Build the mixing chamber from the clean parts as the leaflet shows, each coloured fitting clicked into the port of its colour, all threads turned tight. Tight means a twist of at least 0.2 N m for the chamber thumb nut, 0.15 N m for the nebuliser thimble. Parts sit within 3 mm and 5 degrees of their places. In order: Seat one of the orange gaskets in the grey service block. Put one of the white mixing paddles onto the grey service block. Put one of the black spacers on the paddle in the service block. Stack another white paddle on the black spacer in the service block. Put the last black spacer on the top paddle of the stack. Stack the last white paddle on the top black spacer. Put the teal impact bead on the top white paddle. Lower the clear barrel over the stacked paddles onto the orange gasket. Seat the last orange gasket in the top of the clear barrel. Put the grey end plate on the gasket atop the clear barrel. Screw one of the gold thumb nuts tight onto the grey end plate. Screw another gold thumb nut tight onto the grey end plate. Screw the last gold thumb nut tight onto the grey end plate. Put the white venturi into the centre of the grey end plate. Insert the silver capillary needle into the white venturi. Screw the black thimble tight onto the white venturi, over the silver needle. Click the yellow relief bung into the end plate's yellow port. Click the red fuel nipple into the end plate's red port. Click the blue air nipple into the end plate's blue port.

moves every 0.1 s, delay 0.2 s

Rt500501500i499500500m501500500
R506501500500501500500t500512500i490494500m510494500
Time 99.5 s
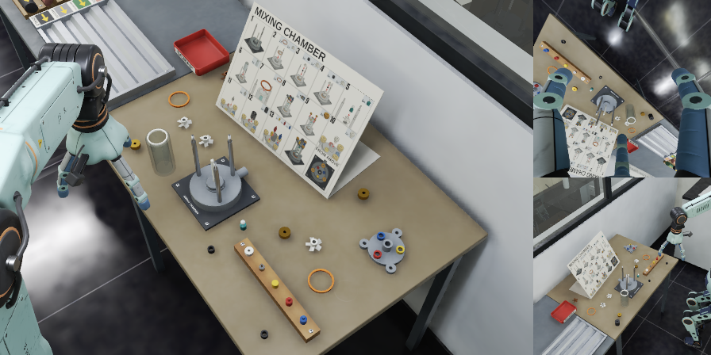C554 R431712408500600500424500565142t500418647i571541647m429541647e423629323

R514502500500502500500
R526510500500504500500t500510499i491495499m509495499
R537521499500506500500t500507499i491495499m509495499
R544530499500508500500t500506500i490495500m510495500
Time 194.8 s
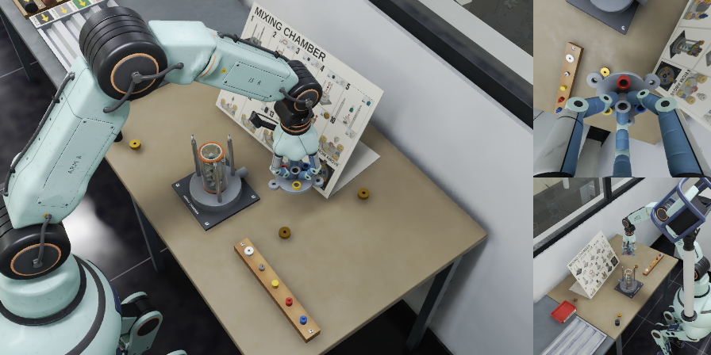C554 R510761448502600500589498546016t500485646i514508646m486509646e448649415

R454483520501530501500
R453484521501529501500
R452486522500528501500
R453491521500526501500
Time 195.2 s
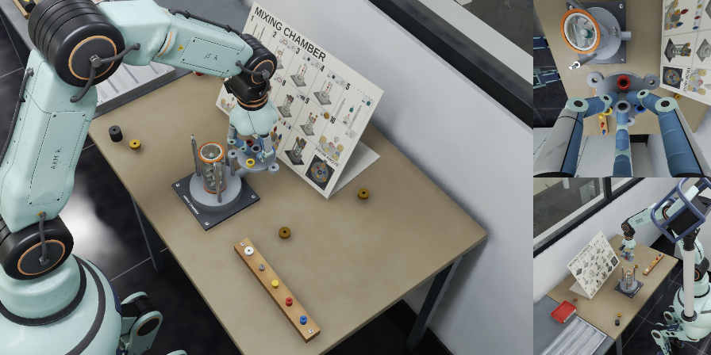C554 R490753457502600500600498499016t500485646i514508646m486509646e434641414

R456497520500523501500
R468506514501517501500
R481513508501511501500
R493510503500505501500
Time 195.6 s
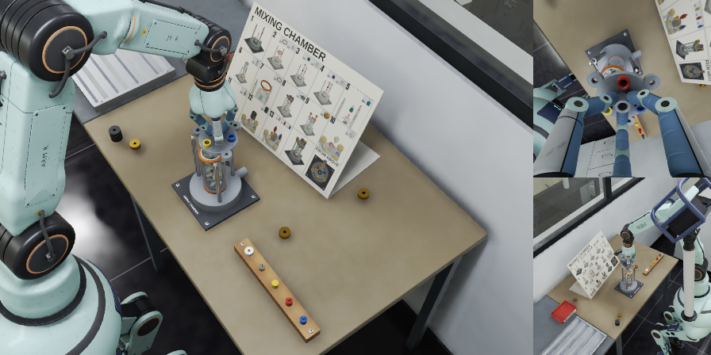C554 R470750466501600500593499464016t500485646i514508646m486509646e424636412

hold
hold
R500500500
hold
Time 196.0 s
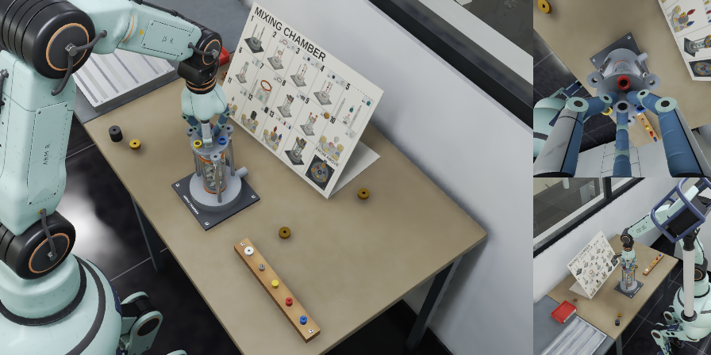C554 R467753467501600500590499457016t500485646i514508646m486509646e424637413

R500502500501502500500
R500505500501504500500i482492490m517488489
R499508500
R500510500500502500500
R500510500
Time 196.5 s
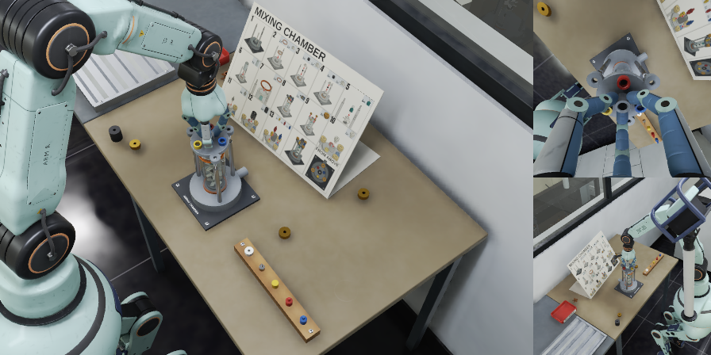C554 R467754467501600501589500455016t500485646i514508646m485508646e424637413

R500510500500500500500
R500510500
R500509500
R500505500
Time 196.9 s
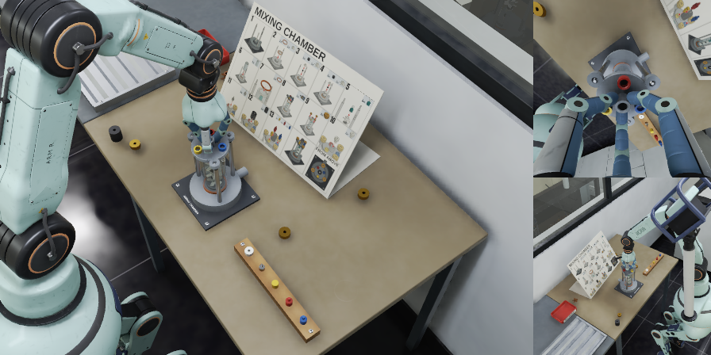C554 R467759467500600501588500453016t500485646i514508646m485508646e426638416

hold
hold
R500501500t500510495i487493493m514492492
Rt500503499i495498498m505497498
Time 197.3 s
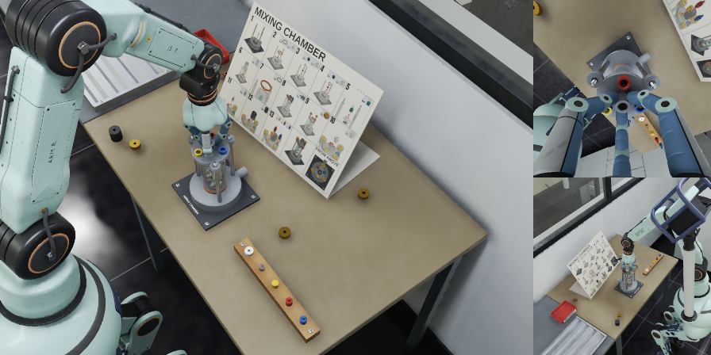C554 R467761467501600501588500453017t500485646i514508646m485509646e427639417

Rt500499500i501501500m499500500
Rt500497500i503502500m497501500
Rt500495500i504502500m496502500
Rt500492500i506504500m494504500
Ri505503500m496503500
hold
R500498500
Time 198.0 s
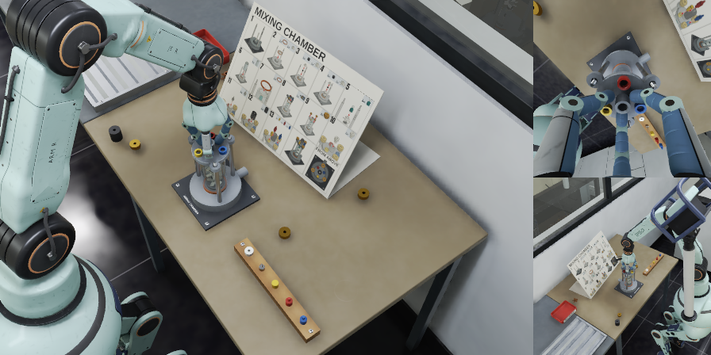C554 R467762467501600501588500453029t500478646i519511646m480511646e427639417

R500490500i500500501
R501481499500498500500t500496501i503501501m497502501
R507475494500490500500t500497500
R517474488500481500500t500497500
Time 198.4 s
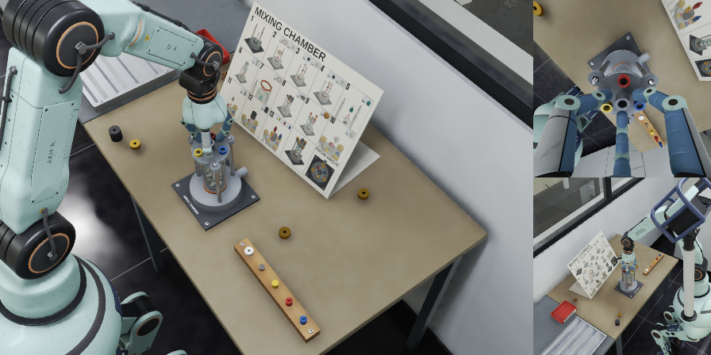C554 R467759467501600501589500454034t500475646i521513646m478512646e427638416

R531486477500469500500
R542502468499460500500
R545515466499455500500
R544525467500452499500
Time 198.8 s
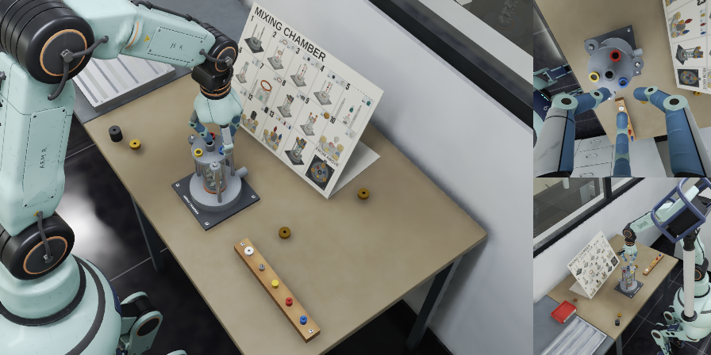C554 R477751460500600501599500488040t500472646i524513647m476514647e425636411

R539533470500452499500
R536539472499450499500
R531544477499451499500
R527549480499452499500
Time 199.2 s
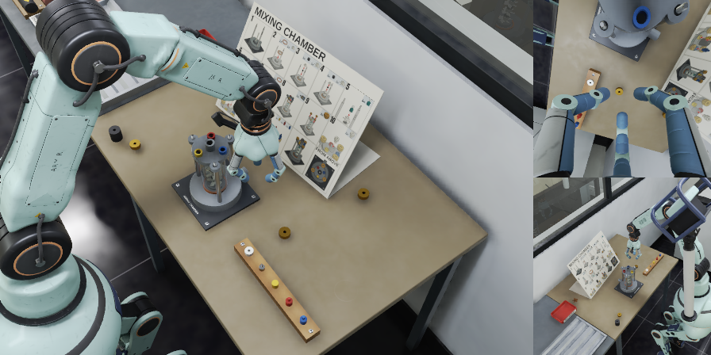C554 R495763445500600501582500557040t500472646i524514647m476514647e436641412

R522554484500454499500
R515555488500459499500
R508547493500469499500
R503533498500480499500
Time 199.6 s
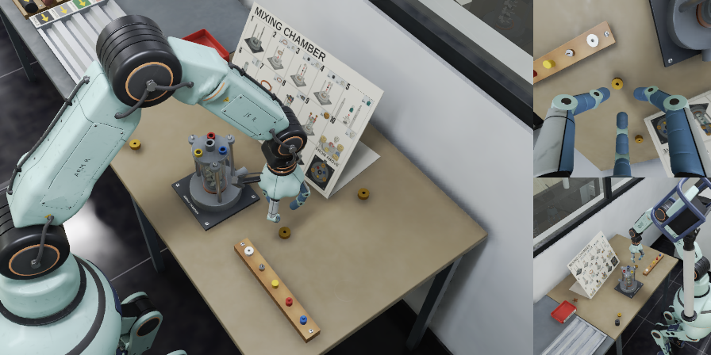C554 R506784437499600500525500597040t500472646i524514647m476514647e453653415

R500518500500489499500
R500505500
hold
R500500500
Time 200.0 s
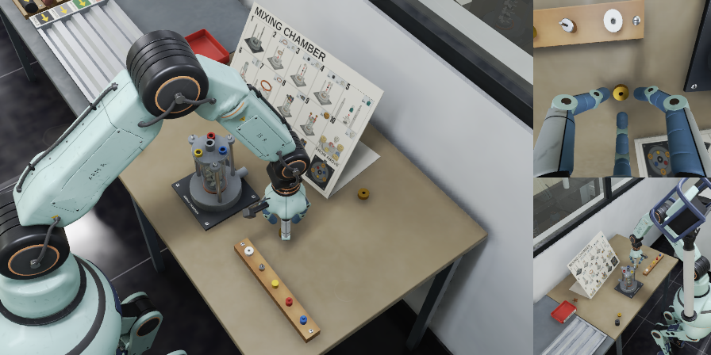C554 R508796436500600500499500600040t500472646i524514647m476514647e461662417

R500502500
R500507500
R500513499
R500516499
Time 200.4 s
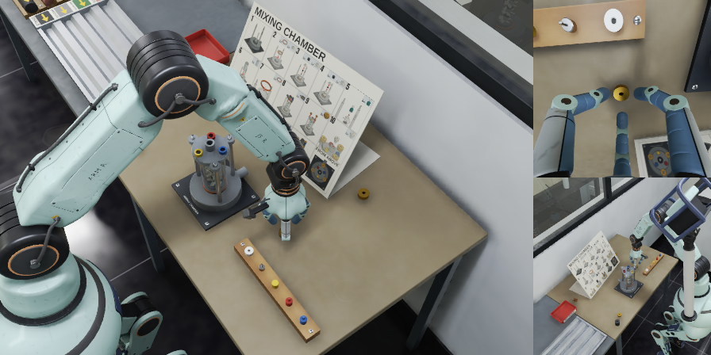C554 R508797436500600500499500600040t500472646i524514647m476514647e461662418

R500514500t500505500i495497500m505497500
R500508500
R500504500t500505500i495497500m505497500
Rt500505500i495497499m505497499
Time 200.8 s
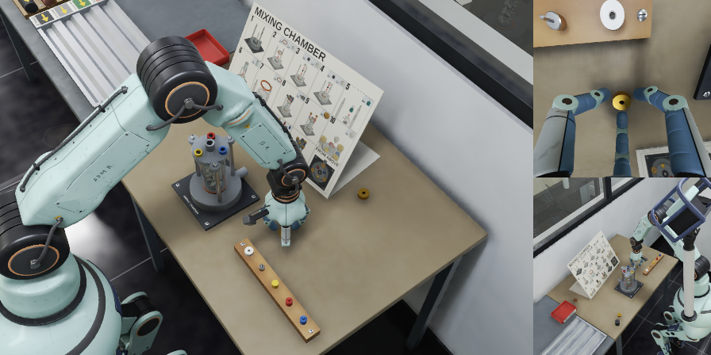C554 R508803436500600500499500600036t500474646i522512647m478513647e464666419

Rt500505500i495497499m505497499
Rt500505500i495498500m505497500
Rt500501500i499500500m501500500
Rt500503498i496498498m504497498
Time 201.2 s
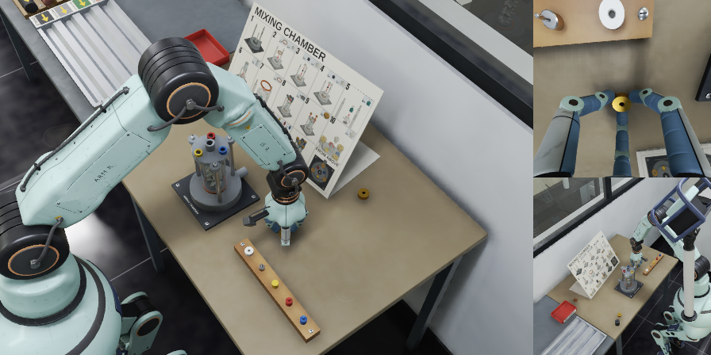C554 R508804436500600500499500600024t500480647i517510647m483510647e465667419

R500500500t500507497i491495495m509495495
Rt500509496i489493494m511493494
hold
R500498500m510494495
R500491500500498500500
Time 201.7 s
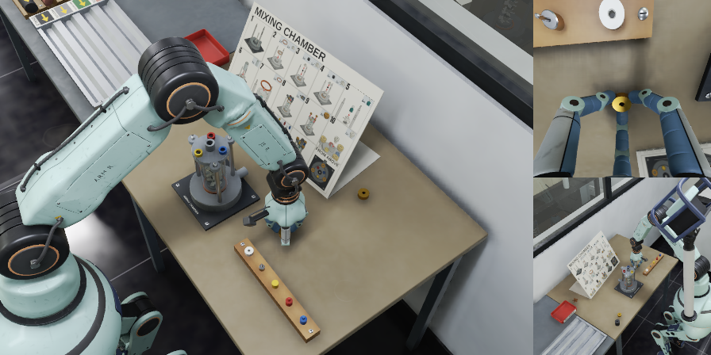C554 R508804436500600500499500600022t500481646i516509646m484509646e465667419

R499482500500493500500
R498469502500484500500
R497457504500473500500
R494448508500462500500
